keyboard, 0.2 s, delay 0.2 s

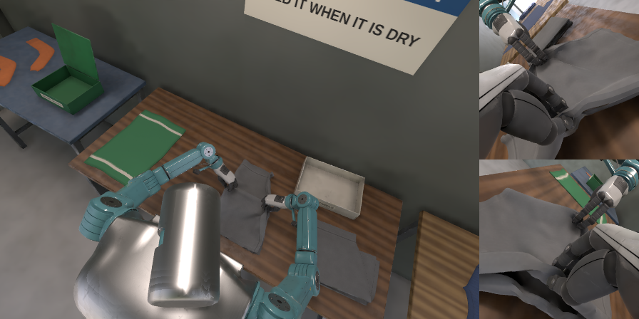R 230 1070 488, -10 99 5, -88 -12 47, 0, tips 17 46 121, 22 57 125, 4 54 124. L 46 1070 591, 10 99 -5, -88 12 46, 0, tips 18 -44 122, 22 -58 126, 3 -58 126. Base. Camera 1166, 8 81 57, 100 -10 0

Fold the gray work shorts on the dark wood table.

R> r19 j1 L> r19 k1 l1
